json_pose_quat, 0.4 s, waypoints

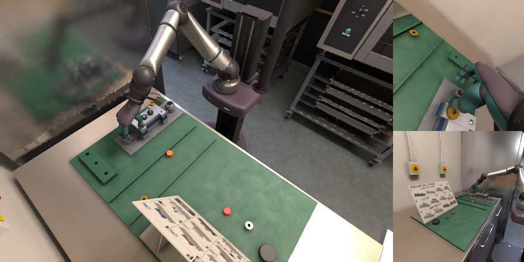R 607 -79 114, 0 0 -100, 100 0 0, 42, tips 21 22 124, 24 79 125, 6 79 125, -10 41 66, -22 39 60. Base. Camera 849 448 817, -47 -38 -79, -65 76 2
{"arm": {"position": [0.607, -0.079, 0.114], "rotation": [0.000, 0.707, 0.707, 0.003], "gripper": 0.042, "thumb": [0.021, 0.022, 0.124], "index": [0.024, 0.079, 0.125], "middle": [0.006, 0.079, 0.125], "ring": [-0.010, 0.041, 0.066], "little": [-0.022, 0.039, 0.060]}, "base": [0.000, 0.000, 0.000]}

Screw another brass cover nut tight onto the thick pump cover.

{"arm": {"position": [0.593, -0.099, 0.114], "rotation": [0.005, 0.706, 0.708, 0.005], "gripper": 0.046, "thumb": [0.010, 0.017, 0.124]}, "base": [0.000, 0.000, -0.002]}
